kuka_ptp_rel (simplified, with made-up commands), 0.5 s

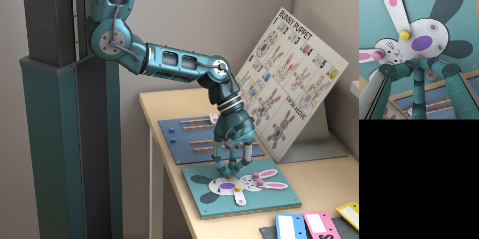R joints -48 -19 92 -42 -57 -102, 259 103 39, 1 0 -100, -98 20 -1, 0, tips 0 -7 153, 7 4 153, -7 4 153. Torso joints 835. Base. Camera 722 -1007 831, -42 77 -48, 87 49 3

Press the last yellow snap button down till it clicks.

PTP_REL {A1 0.87, A2 1.01, A3 -2.51, A4 -0.10, A5 1.64, A6 0.19}
GRIP(52.5)
SET_thumb({thumb_x 0.0, thumb_y 30.1, thumb_z -24.6})
SET_index({index_x -34.4, index_y -19.2, index_z -38.5})
SET_middle({middle_x 33.6, middle_y -19.4, middle_z -38.5})
